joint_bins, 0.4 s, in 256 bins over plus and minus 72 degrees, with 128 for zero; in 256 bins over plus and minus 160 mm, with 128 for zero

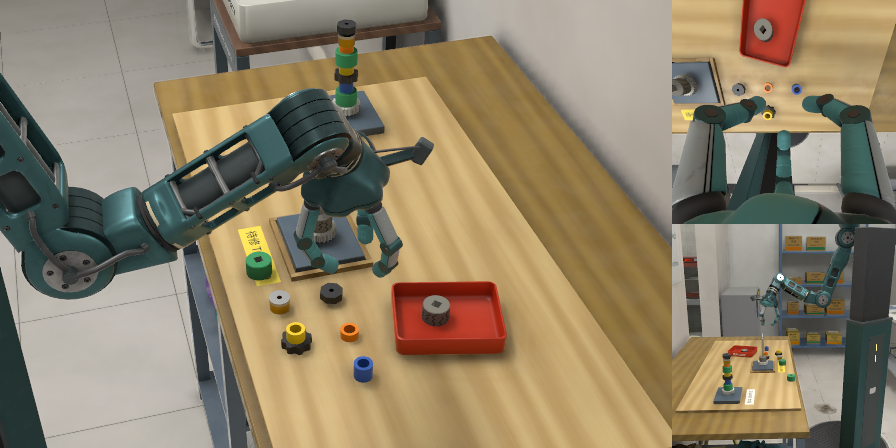R joints -53 13 107 36 -90 124, 277 380 187, 8 14 -99, 45 -89 -9, 50, tips 0 -33 152, 29 17 152, -29 16 152. Torso joints 817. Base. Camera 878 -333 962, -52 59 -62, 75 67 0

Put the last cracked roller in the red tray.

109 130 141 123 128 138 86 128 128 128 128 128 128 128 128 128 128 128 128 128
